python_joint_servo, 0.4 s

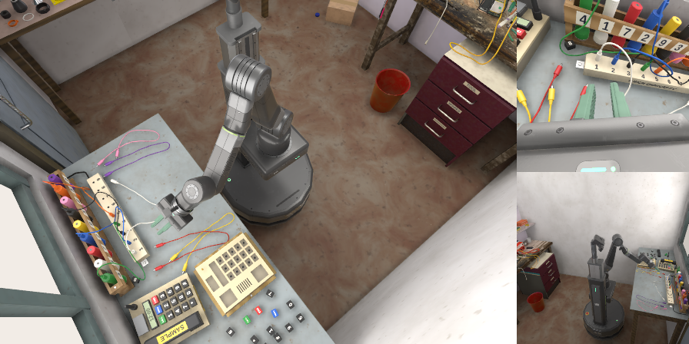R joints 69 28 102 -85 24 78, 186 -591 110, -13 -78 -61, -93 -12 34, 21. Torso joints 281. Base. Camera 617 -469 1155, -34 23 -91, 60 80 -2
arm.servo_j([1.201, 0.486, 1.775, -1.477, 0.414, 1.369])
arm.gripper.move(0.021)
torso.move(0.281)
base.move(0.000, 0.000, 0.000)

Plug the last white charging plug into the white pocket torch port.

arm.servo_j([1.270, 0.481, 1.775, -1.315, 0.542, 0.475])
